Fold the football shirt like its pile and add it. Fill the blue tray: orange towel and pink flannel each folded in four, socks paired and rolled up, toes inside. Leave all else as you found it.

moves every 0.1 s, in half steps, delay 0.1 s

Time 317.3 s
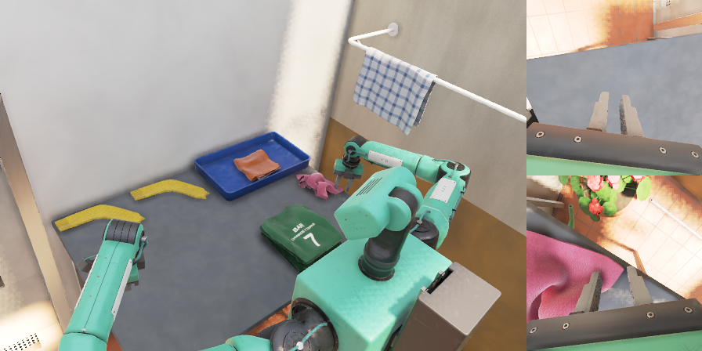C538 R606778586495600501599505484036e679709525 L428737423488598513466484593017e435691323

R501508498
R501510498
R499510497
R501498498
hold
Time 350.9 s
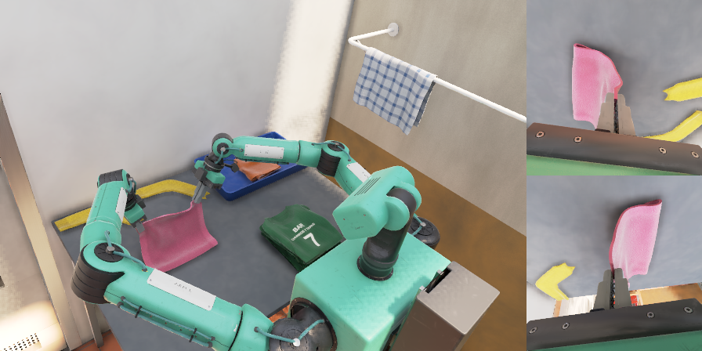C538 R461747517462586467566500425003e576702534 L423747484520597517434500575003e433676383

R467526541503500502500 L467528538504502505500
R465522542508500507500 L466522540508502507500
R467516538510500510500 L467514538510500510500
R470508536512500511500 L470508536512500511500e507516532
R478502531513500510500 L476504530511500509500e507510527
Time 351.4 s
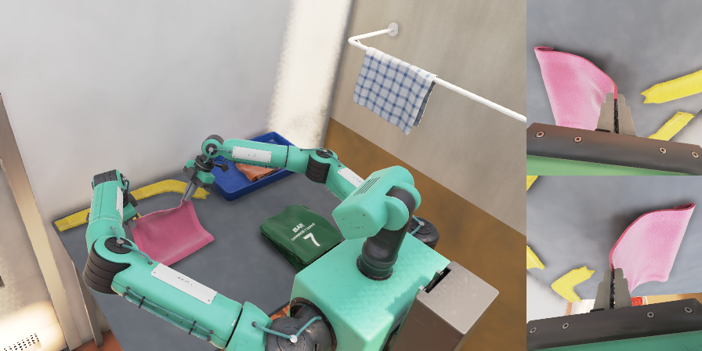C538 R451754528458586471566507425003e567707529 L413754495514596522434492575003e434683394

R485502522509500508500 L484500523509500508500e505510524
R492500509 L493500512
L499498502
R503496499502500501500
hold
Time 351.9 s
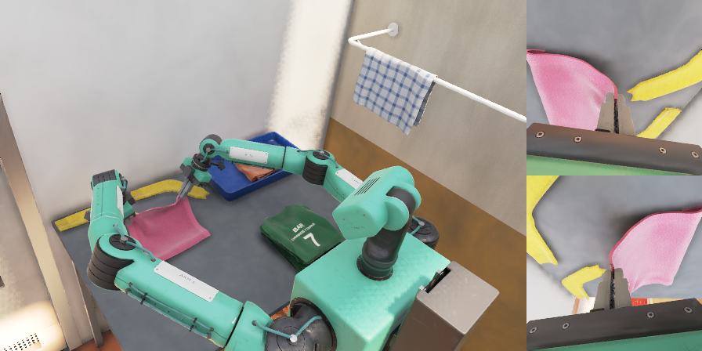C538 R447755532454586476565514425003e565707527 L410755499511596527435486575003e435684397

hold
hold
R510496494505500503500 L510494490504500505500
R520496486509500508500 L518490480507500511500
R530494476515500511500 L525486468512500516500
R535494471518500513500 L530490464513500517500
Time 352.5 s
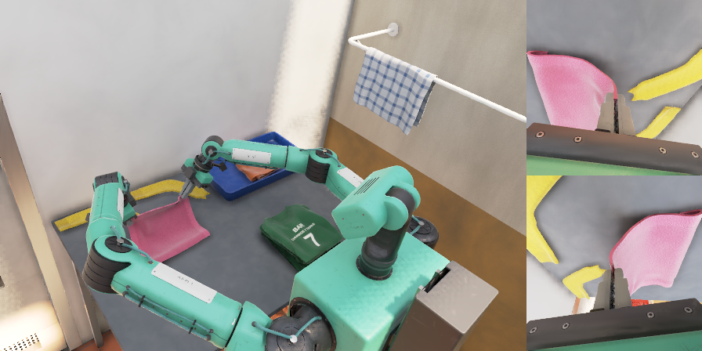C538 R449755531452585479565518426003e569707529 L411754497507595530435481574003e434682393

R534498469518500513500 L531498462513500517500e490486441
R533506470518502513500 L530504464513498517500e488500445
R530516471518502513500 L529514466512498516500e488512449
R530524471516500512500 L529520466512498516500e489516455
R532532472517500510500 L529528466512498519500e490520457
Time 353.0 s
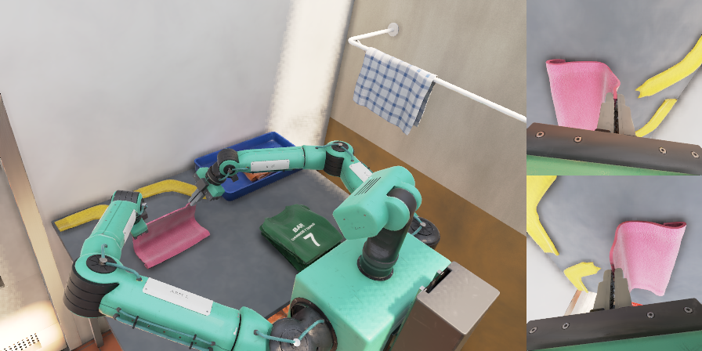C538 R458756523442581494560538430003e582704536 L419755488491591541439463570003e431678375

R530534471517502510500 L529530468511498518500e489532464
R529534473516502509500 L527530469510498515500
R529534473514502508500 L525530468511498513500
R528534475511502509500 L526530471509500512500
R527536474509500508500e511522501 L526534471506498513500e492536477
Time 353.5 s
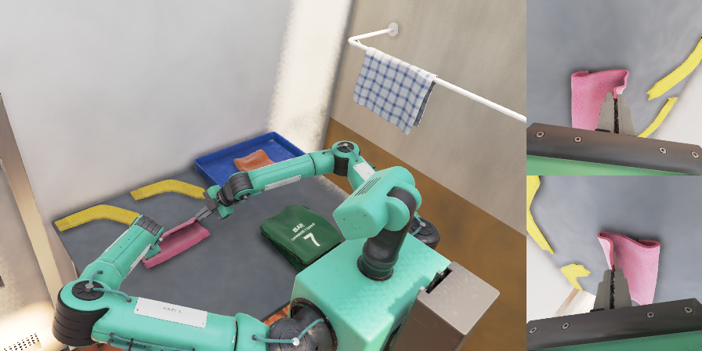C538 R465765515435576506556553436003e589706539 L426763479478583550444447564003e429684364

R521534480509500505500 L520532477507498511500e491550479
R514530487507502504500 L514530483507500508500
R511526493505502503500 L509526489
R509520496503500502500 L507520492501500503500
R505510499 L505508496
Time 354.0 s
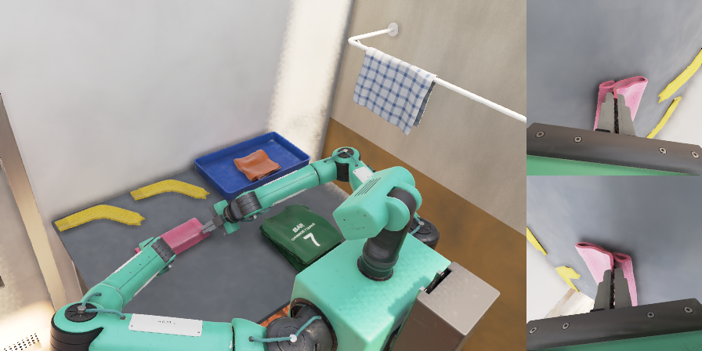C538 R470774509431572512552560439003e591712539 L430772474471578555448439560003e427693359

hold
L501498498
hold
hold
hold
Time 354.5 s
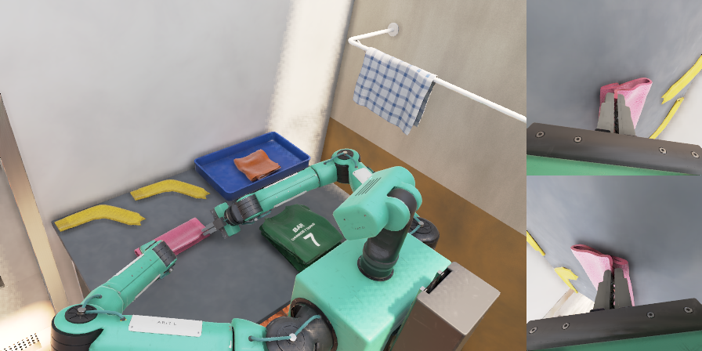C538 R470776509431572512552560440003e591713539 L431774473471578555448439560003e427695359

R501498503500502500510 L497496501502500501510
R500498504 L495496504
hold
hold
hold
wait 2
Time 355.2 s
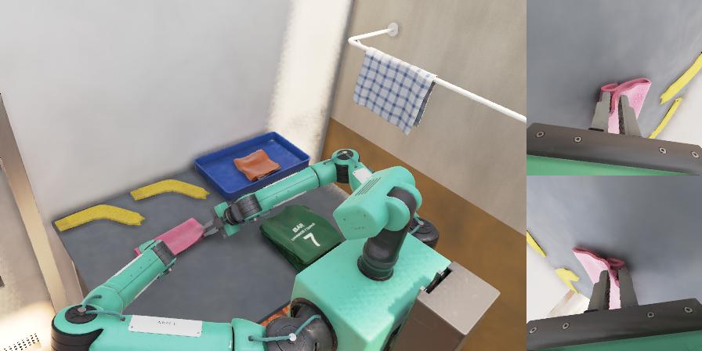C538 R470776510431572512552560439013e591713539 L430773474470578556449438559013e427695359

hold
hold
R500498500
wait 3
R514488496 L507486488
R525476493500498500500 L512476479498498499500
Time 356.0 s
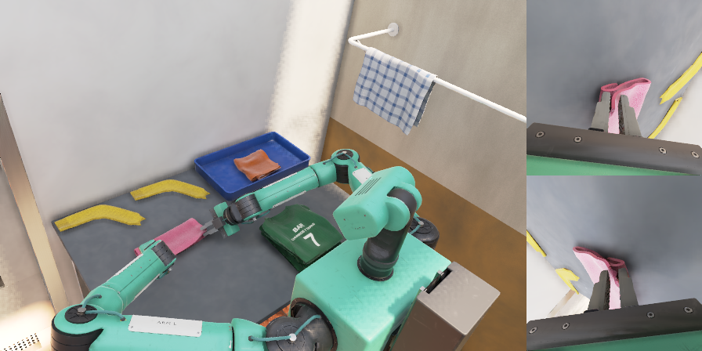C538 R470775510431572512552560439013e591713539 L430773473471578556449438560013e427694358

R530470492 L514470476
R527476493 L513474477
R516486496 L506484485
hold
hold
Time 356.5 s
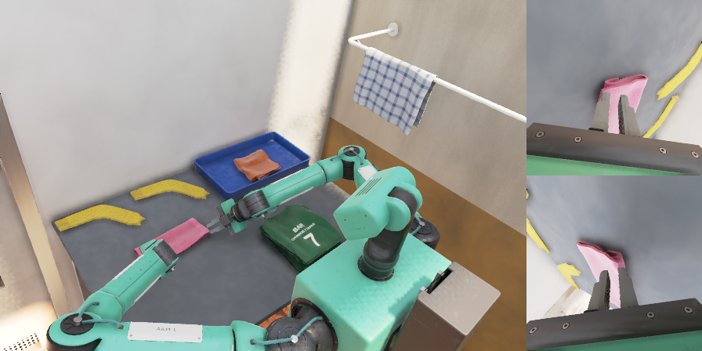C538 R475770508431572512552560440013e596710541 L432768468470578555448439559013e428693353

hold
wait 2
R503498499
R504496500500498500537 L503496499497502501521
R508488502502496497500 L500492500495506501500
R516478504502494492500 L499488502494512503500
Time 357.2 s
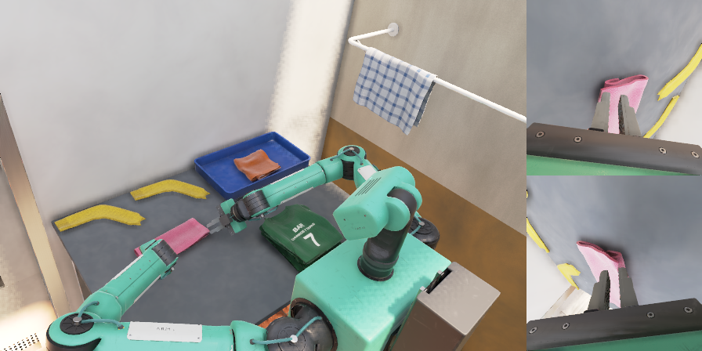C538 R475770508431572511553560440019e596710541 L432768468471579554448439560021e428692353

R524470507502492488500e506452501 L497484501490520506500e501494503
R528462511504488484500 L496484500485526505500e505468512
R532460513505488482500 L495484501484526504500e503474518
R535460515506488481500 L494482506483526506500e499494513
R534464517505488480500 L496488502483526506500
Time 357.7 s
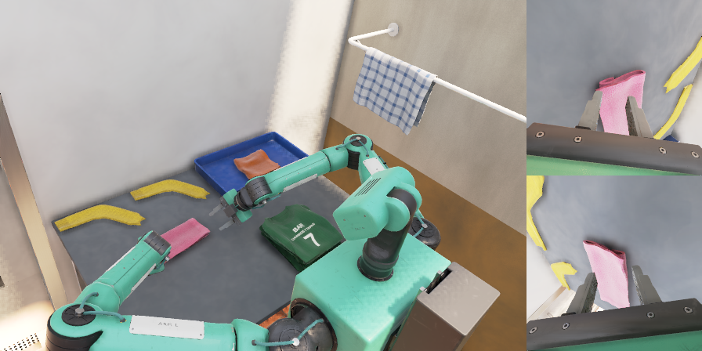C538 R482761511441580508566554449050e599695541 L431764469478584549466446577034e428687355

R536466518504488481500 L495488501483528506500
R537466519504486481500 L495488504483528506500
R539466520504486481500 L497490505483526506500
R538468522505488482500 L495492504484526507500
R539472525505488482500 L495494504485526505500
